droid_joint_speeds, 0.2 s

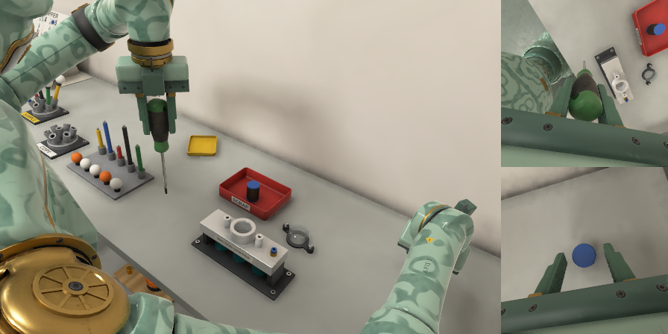R joints 67 36 -47 62 -145 72 -15, 713 -338 51, 56 11 -82, 17 -98 -1, 56. L joints 113 24 -69 116 -118 138 106, 347 71 300, 0 0 -100, 86 -51 0, 33. Torso joints 300. Base. Camera 80 -455 614, 57 60 -57, 75 -66 5

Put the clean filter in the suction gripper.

[-0.03, -0.07, 0.01, -0.14, 0.02, -0.11, -0.03, 0.49, 0.00, 0.00, 0.00, 0.00, 0.00, 0.00, 0.00, 1.00, 0.000, 0.000, 0.000, 0.00]
